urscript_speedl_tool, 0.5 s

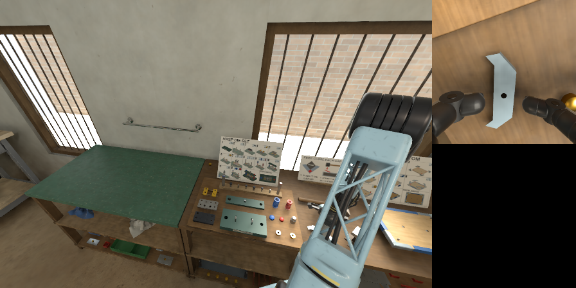R 546 849 474, -1 100 -1, 54 1 84, 44, tips 0 -35 158, 30 123 159, 0 33 160, -30 123 159. Base. Head -12 33. Camera 870, 0 55 83, 100 0 0

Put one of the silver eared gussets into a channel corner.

speedl(in_tool([-0.001, 0.000, 0.020, 0.00, 0.00, 0.00]), a=5)
rq_move(196)
set_thumb([0.000, 0.014, 0.000])
set_index([0.000, 0.000, 0.000])
set_middle([0.000, -0.011, 0.000])
set_ring([0.000, -0.002, 0.001])
set_base([0.000, 0.000, 0.000])
set_head([0.00, 0.00])
